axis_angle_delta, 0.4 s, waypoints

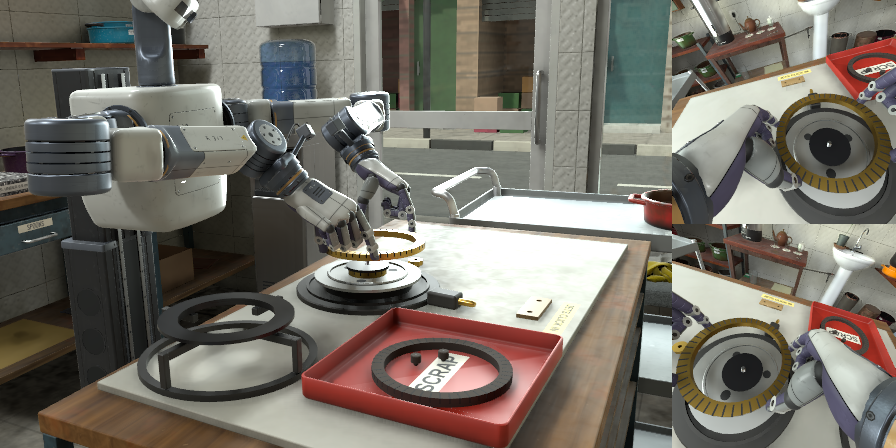R 493 -118 106, 9 39 -91, 98 -21 0, 58, tips 11 -2 124, 11 100 124, 6 44 73, -10 40 65, -21 39 58. L 506 31 105, 2 -40 -92, -100 -3 0, 58, tips 11 2 124, 11 -100 124, 6 -43 73, -10 -40 65, -21 -39 58. Base. Camera 895 -1125 406, -38 90 -23, 92 38 -3

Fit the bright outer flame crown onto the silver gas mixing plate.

right position: -0.8 0.1 -2.9; rotation: 0.23 0.08 0.97 1.3; gripper: 4.3; thumb: 0.4 0.2 0.1; index: 0.5 -0.6 0.2; middle: 0.0 0.0 0.0; ring: 0.0 0.0 0.0; little: 0.0 0.0 0.0
left position: -1.0 -0.9 -2.9; rotation: -0.31 0.08 -0.95 1.5; gripper: 4.3; thumb: 0.4 -0.1 0.1; index: 0.4 0.7 0.2; middle: 0.0 0.0 0.0; ring: 0.0 0.0 0.0; little: 0.0 0.0 0.1
